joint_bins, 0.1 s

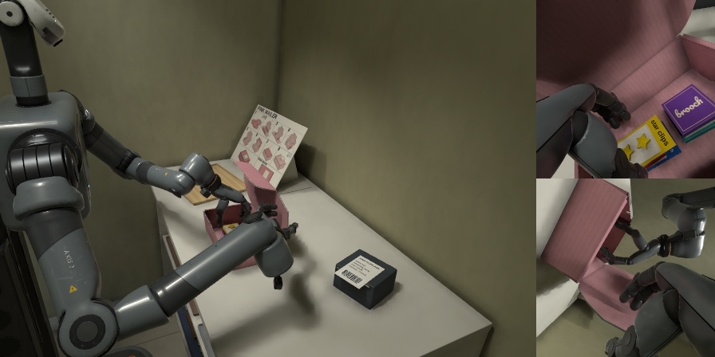R joints 3 40 4 109 111 -61 -149, 581 -206 165, 87 47 -15, -48 88 -2, 50, tips 17 13 124, 27 80 125, 6 80 124, -16 80 121. L joints 30 28 -57 113 7 -87 68, 515 7 60, 0 -1 -100, -100 3 0, 63, tips 17 -7 124, 27 -86 125, 6 -86 124, -16 -86 121. Torso joints 633. Base. Camera 180 -947 681, 39 82 -42, 91 -42 3

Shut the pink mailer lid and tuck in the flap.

128 128 128 128 128 128 128 133 128 128 128 128 128 128 128 128 128 128 128 128 131 127 133 135 132 118 126 169 128 128 128 128 128 128 128 128 128 128 128 128 128 128 128 128
